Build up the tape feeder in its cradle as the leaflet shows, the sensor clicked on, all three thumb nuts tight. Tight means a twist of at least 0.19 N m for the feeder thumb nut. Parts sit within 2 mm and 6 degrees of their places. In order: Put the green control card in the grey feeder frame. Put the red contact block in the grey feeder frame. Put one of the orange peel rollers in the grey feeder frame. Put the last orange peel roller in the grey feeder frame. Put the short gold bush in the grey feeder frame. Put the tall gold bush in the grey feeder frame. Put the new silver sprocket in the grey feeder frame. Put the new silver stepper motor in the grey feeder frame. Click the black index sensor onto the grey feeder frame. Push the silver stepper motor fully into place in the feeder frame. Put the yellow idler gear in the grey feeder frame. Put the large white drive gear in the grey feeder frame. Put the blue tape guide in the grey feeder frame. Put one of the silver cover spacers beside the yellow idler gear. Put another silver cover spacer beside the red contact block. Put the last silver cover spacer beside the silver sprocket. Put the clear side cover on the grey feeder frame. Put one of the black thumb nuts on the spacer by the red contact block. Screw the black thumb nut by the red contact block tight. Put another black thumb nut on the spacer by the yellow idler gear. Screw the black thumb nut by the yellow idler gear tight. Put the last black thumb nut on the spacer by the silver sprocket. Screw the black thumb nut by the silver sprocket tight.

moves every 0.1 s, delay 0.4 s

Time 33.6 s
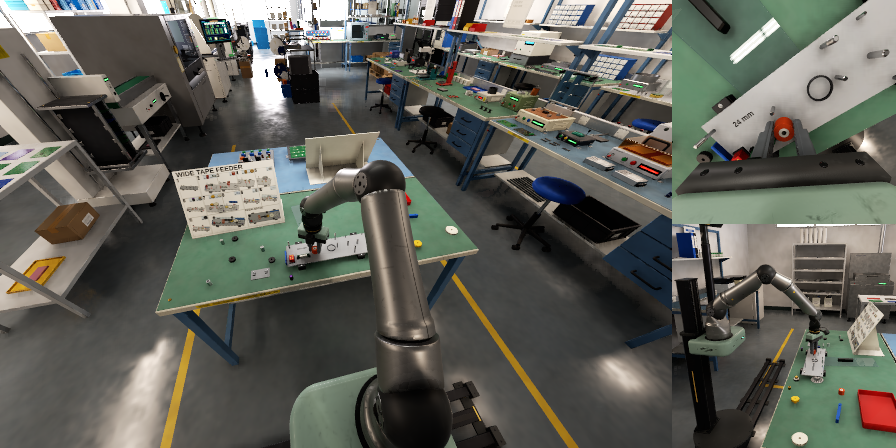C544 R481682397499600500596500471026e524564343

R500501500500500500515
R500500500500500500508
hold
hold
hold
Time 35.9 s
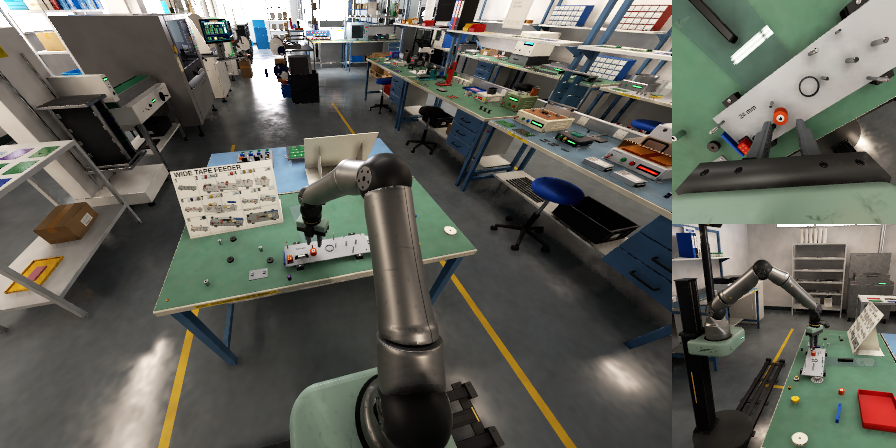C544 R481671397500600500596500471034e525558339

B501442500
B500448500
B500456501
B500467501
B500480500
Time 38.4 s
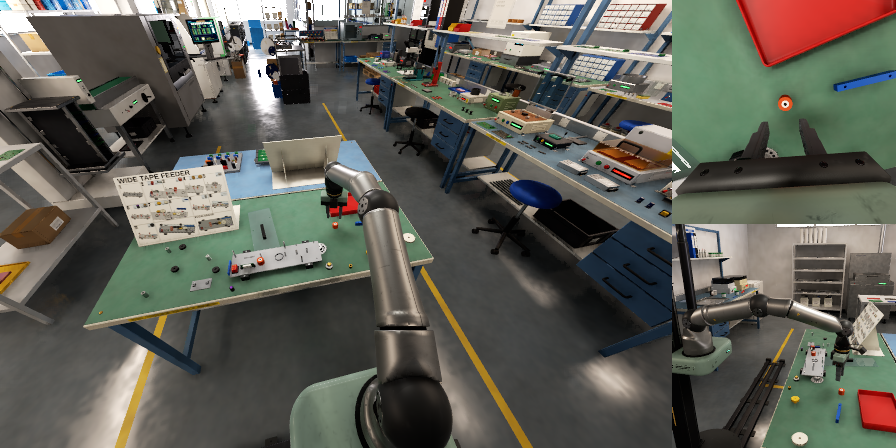C544 R500672438499600500600501494043e528590355

R500500500
hold
hold
hold
hold
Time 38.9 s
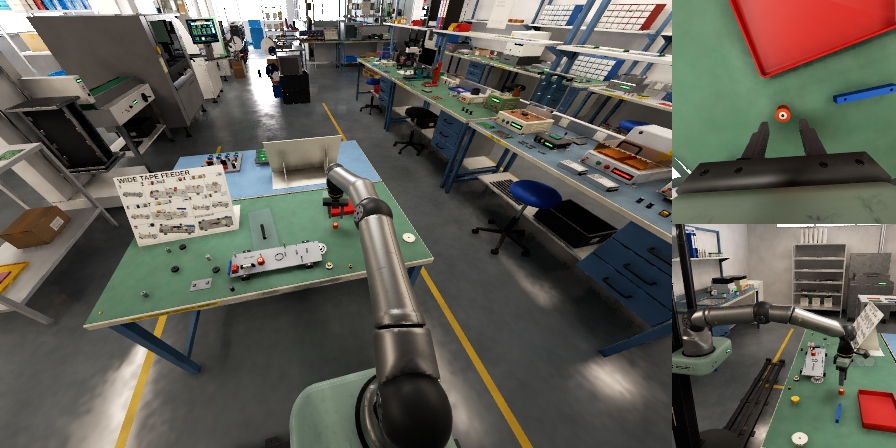C544 R502675442500600500600500496043e526598357

R499513500
R498526500
R498531500
R499527500
R500519500
R500511500
R500505500
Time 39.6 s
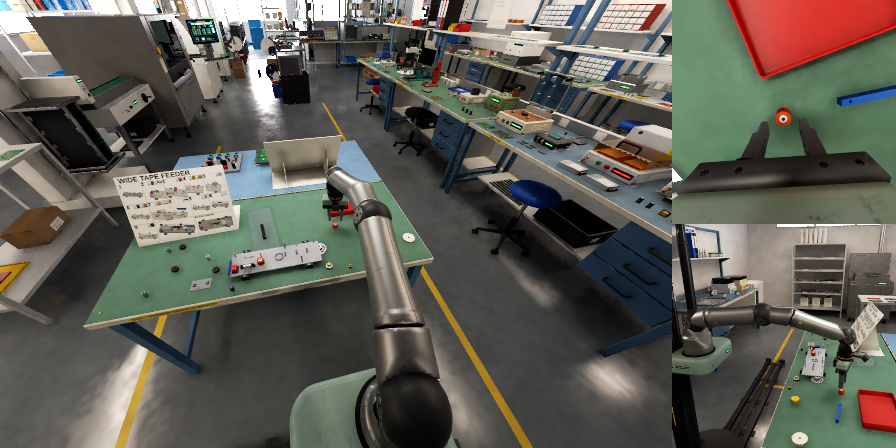C544 R501679442500600500600500496043e526601358

hold
hold
R501500500500500500460
R501500500500500500460
R500500500500500500465
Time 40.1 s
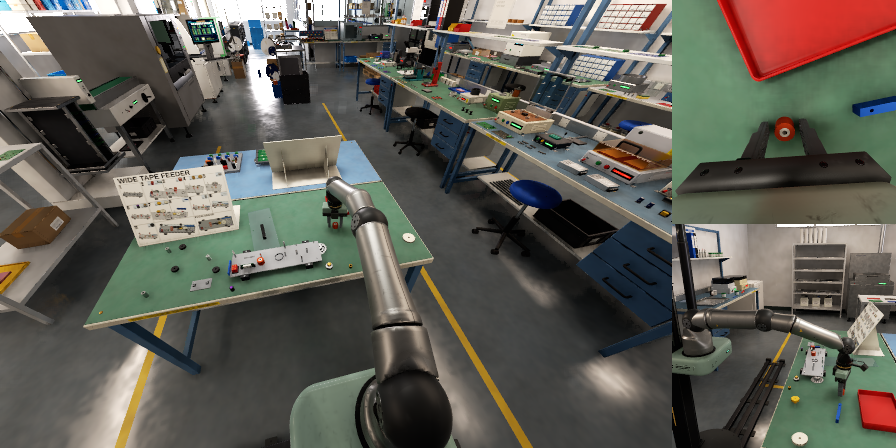C544 R501690442500600500600500496043e525607358

hold
hold
hold
R499487499
R497474498
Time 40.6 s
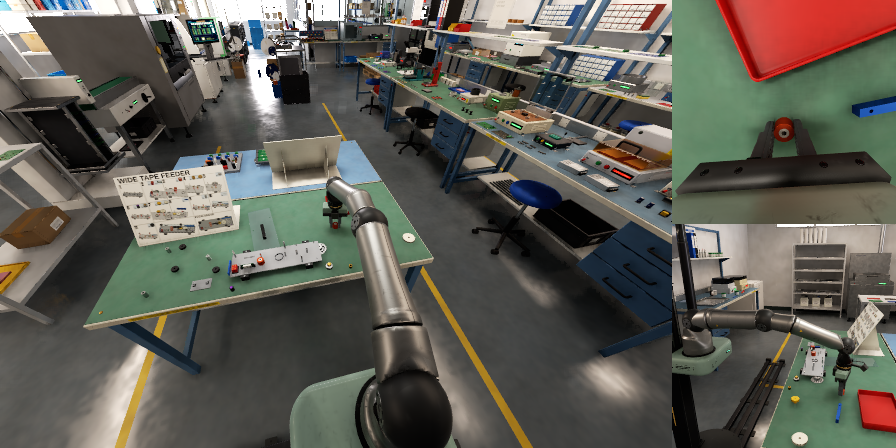C544 R501690442500600500600500496026e525607358

R487467491e503472496
R475468483
R466473477
R461482474
R459490472
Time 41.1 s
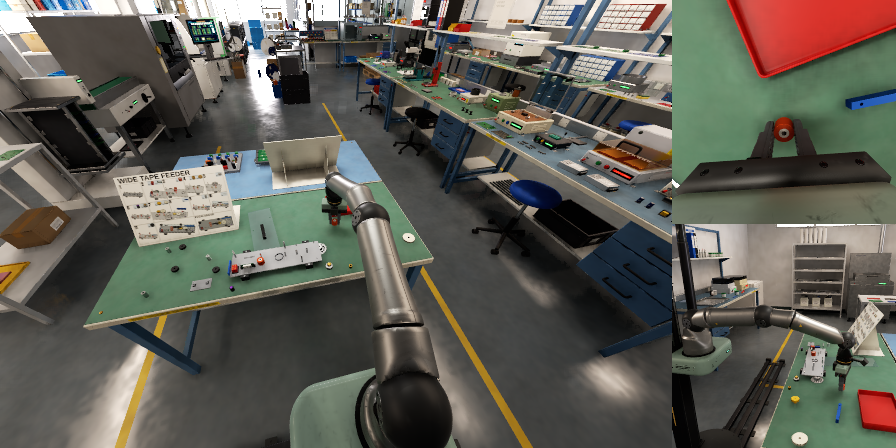C544 R499682441500600501600500496026e525602358

R458494472
R457496472
R457497471
R458497471
R458497472e482493493
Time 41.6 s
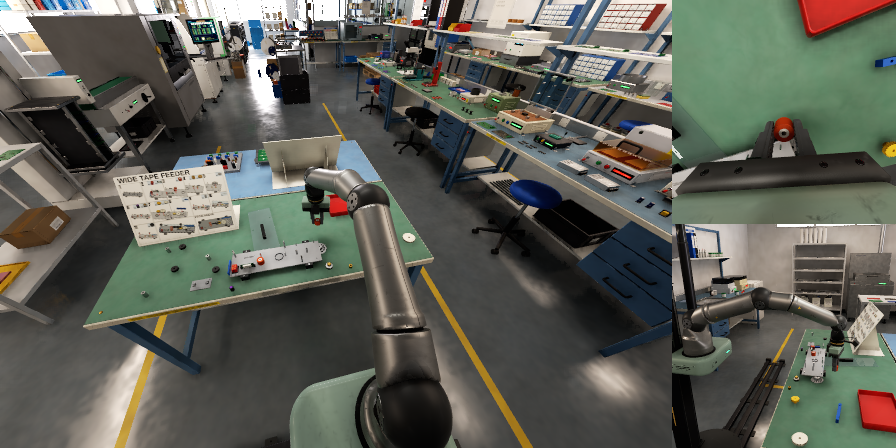C544 R482672429500600501600500496026e521584352

R457497472
R458498472
R458497472
R458498471
R458501471
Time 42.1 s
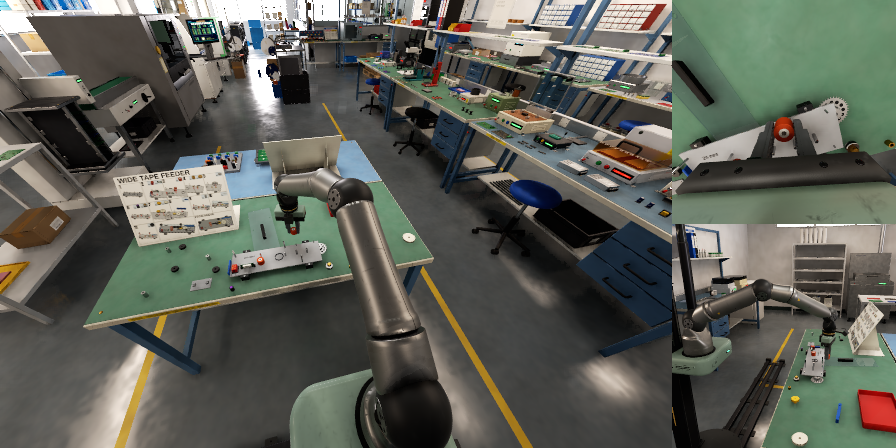C544 R455670411500600501600500496026e510577347

R460505474
R471512482
R484517489
R494515496
R499510499
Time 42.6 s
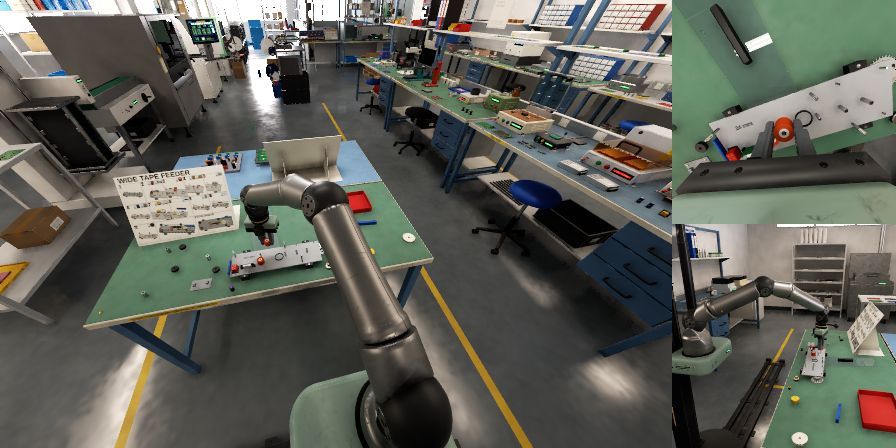C544 R432669395500600500600500496026e497575342

R500505500
hold
hold
hold
hold
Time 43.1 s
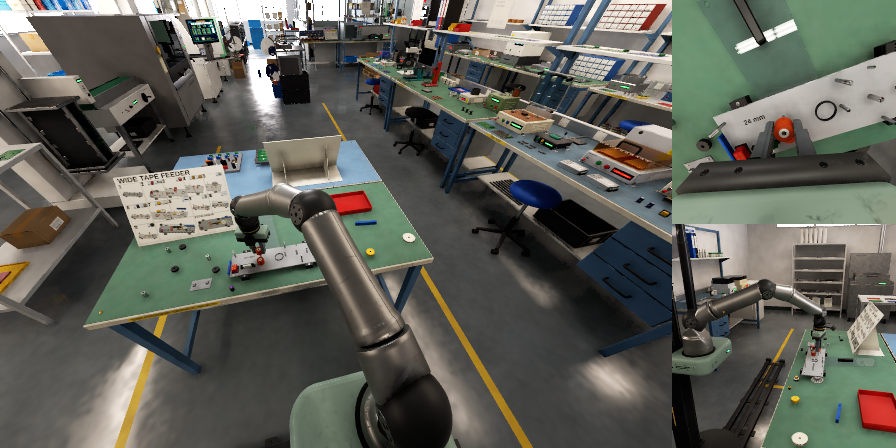C544 R425676391500600500600500496026e490579340

R500501500
R500503500
R500505500
R500505500
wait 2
R499502501
hold
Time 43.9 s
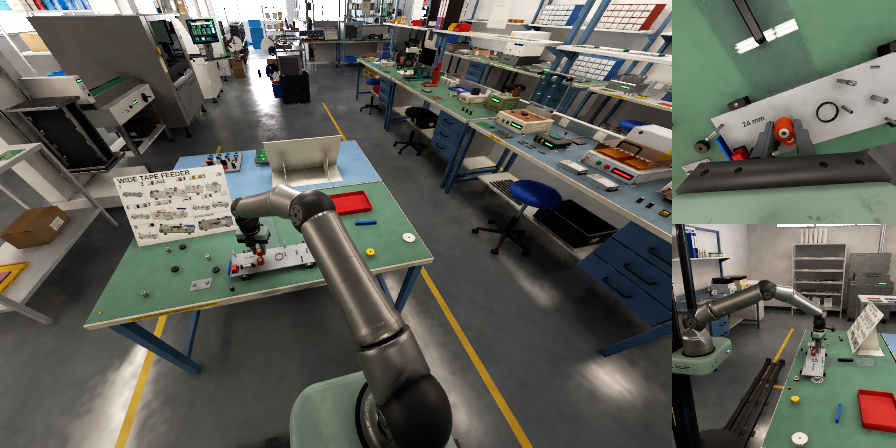C544 R425678391500600500600500496026e490580341

hold
R499499499
hold
R500499498
hold
R501500498
